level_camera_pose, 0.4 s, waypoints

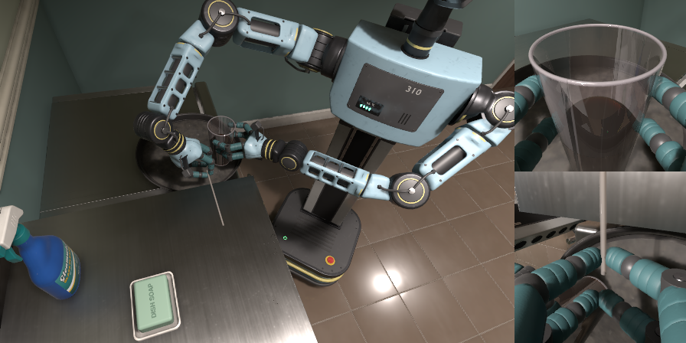R -80 693 538, 50 85 16, -81 53 -26, 0, tips 19 -5 131, 19 10 131, -19 5 131, -19 -7 131. L -32 670 639, -88 20 43, 44 0 90, 71, tips 19 41 131, 19 -45 131, -19 -41 131, -19 38 131. Camera 785, 8 79 61, 100 -10 0
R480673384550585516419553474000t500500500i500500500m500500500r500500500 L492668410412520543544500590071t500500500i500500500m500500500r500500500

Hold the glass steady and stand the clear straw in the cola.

R484652385562576519423563497000t500506498i500491497m500493496r500507497 L492668410412521542543500590056t500481498i500531496m500531493r500470493
